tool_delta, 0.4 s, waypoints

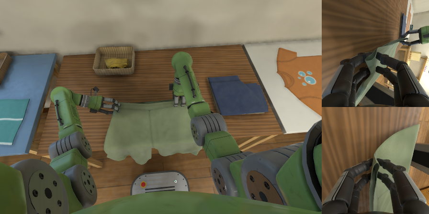R 94 735 411, 2 97 -26, 8 -26 -96, 0, tips 19 -8 148, 18 7 148, -18 6 148, -18 -8 147. L -227 736 382, 82 57 6, 57 -82 -4, 0, tips 18 5 144, 18 -11 144, -18 -8 141, -18 7 140. Base. Head -5 62. Camera 814, 0 88 47, 100 0 0

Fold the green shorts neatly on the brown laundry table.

R500500500500500500500t500531480i500458469m500460469r500539472 L500500499500500500500t501486492i500515493m500513494r500488494 B500500500
